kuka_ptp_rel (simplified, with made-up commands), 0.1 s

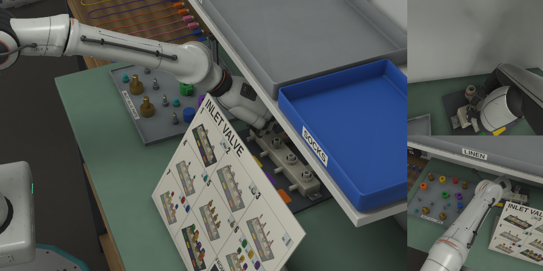R joints 0 20 94 -18 28 38, 785 21 66, 20 28 -94, 86 -51 3, 2, tips 21 50 176, 22 83 178, 10 64 89, -15 61 79, -31 60 72. Torso joints 320. Base. Camera 407 -1131 1130, 14 72 -68, 98 -22 -3

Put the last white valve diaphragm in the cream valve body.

PTP_REL {A1 0.13, A2 -0.13, A3 0.08, A4 0.73, A5 -0.01, A6 -1.02}
GRIP(3.5)
